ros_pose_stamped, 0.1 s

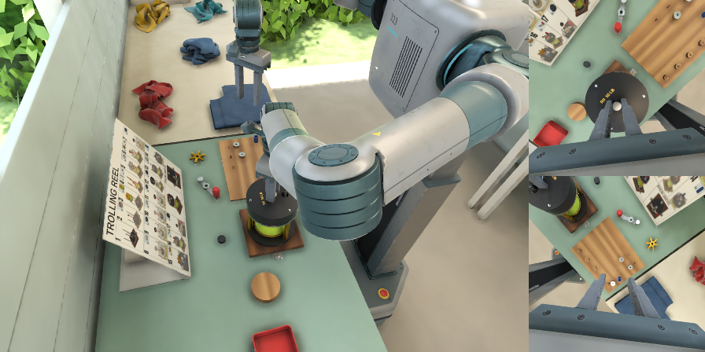R 452 -228 265, 0 0 -100, 69 -73 0, 52. L 451 101 175, 0 0 -100, -63 -78 0, 21. Base. Camera 626 639 874, -18 -65 -74, -97 23 3
right_pose: {position: {x: 0.4522, y: -0.2285, z: 0.2654}, orientation: {x: -0.929, y: -0.369, z: 0.001, w: 0.000}}
right_gripper: {position: 0.0518}
left_pose: {position: {x: 0.4511, y: 0.1007, z: 0.1755}, orientation: {x: -0.943, y: 0.333, z: 0.001, w: 0.000}}
left_gripper: {position: 0.0208}
base: {forward: 0.0000, left: 0.0000, turn_left: 0.000}

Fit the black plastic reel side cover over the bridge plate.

right_pose: {position: {x: 0.4522, y: -0.2283, z: 0.2655}, orientation: {x: -0.929, y: -0.369, z: 0.001, w: -0.001}}
left_pose: {position: {x: 0.4509, y: 0.1004, z: 0.1717}, orientation: {x: -0.943, y: 0.333, z: 0.001, w: 0.000}}
left_gripper: {position: 0.0002}
